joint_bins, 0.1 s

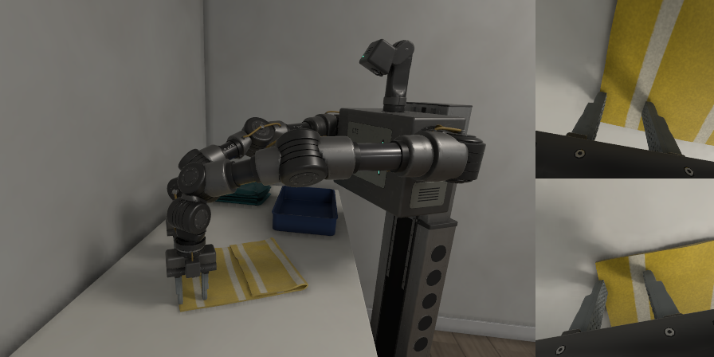R joints 92 -12 -133 33 -64 37 52, 668 -77 16, 0 0 -100, -100 -1 0, 46. L joints 94 -3 -131 41 -63 32 -129, 674 134 16, 0 0 -100, -100 -1 0, 46. Torso joints 674. Base. Camera 724 817 503, -31 -91 -27, -95 31 3

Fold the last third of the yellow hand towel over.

128 128 127 127 128 129 128 107 128 128 127 127 128 129 128 106 128 128 128 128
